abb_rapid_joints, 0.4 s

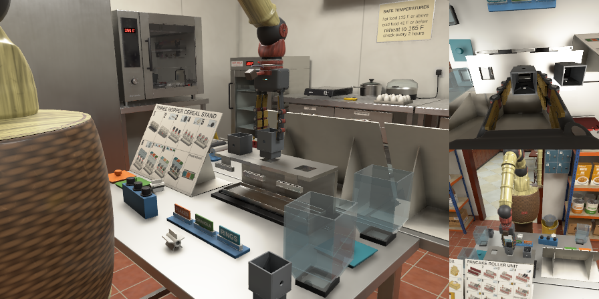R joints 14 42 21 71 0 46 2, 706 -165 234, -1 0 -100, 26 96 -1, 55. Torso joints 395. Base. Camera -208 -598 435, 81 53 -24, 54 -84 -2
MoveAbsJ [13.7,42.1,21.0,71.5,-0.4,45.7,1.9], vmax, fine, tool0;
g_MoveTo 54.9;
Set_torso [394.8];
Set_base [0.0,0.0,0.0];

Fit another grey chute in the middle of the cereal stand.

MoveAbsJ [13.9,42.4,21.3,71.6,0.5,44.7,0.9], vmax, fine, tool0;
g_MoveTo 45.1;
Set_base [0.0,-0.1,0.0];
